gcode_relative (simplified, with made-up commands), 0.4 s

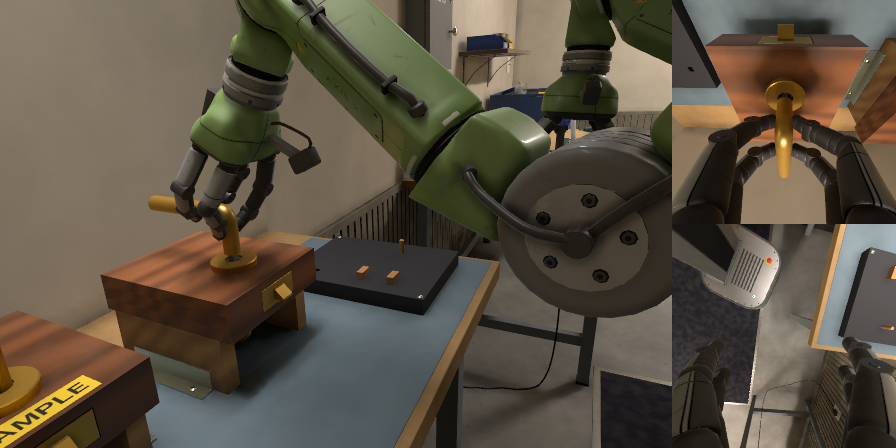R 345 -183 989, 3 12 -99, 88 47 8, 126, tips 18 -74 147, 18 74 147, -18 74 147, -18 -74 147. L 563 260 1011, 47 11 -88, -26 96 -2, 11, tips 19 13 145, 18 -14 146, -18 -13 145, -18 14 145. Base. Camera 112 502 1157, 69 -65 -31, -70 -71 -6

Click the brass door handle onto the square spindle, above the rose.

T2 G91 G1 X-0.2 Y-0.1 Z-12.3 A0.0 B0.0 C0.0 S0.0
